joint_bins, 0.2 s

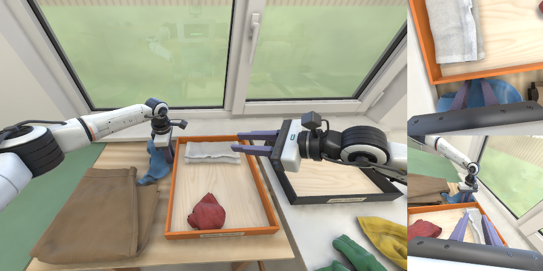R joints 56 70 -61 129 -106 33 -9, 482 -109 216, 54 70 -47, 84 -49 23, 39. L joints 80 21 -91 60 -96 79 -48, 589 149 17, 3 -3 -100, -100 -4 -3, 32. Torso joints 293. Base. Head 0 41. Camera 154 0 530, 75 0 -66, 0 -100 0

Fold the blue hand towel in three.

128 128 128 128 128 128 128 77 128 128 128 128 128 129 128 56 128 128 128 128 128 128
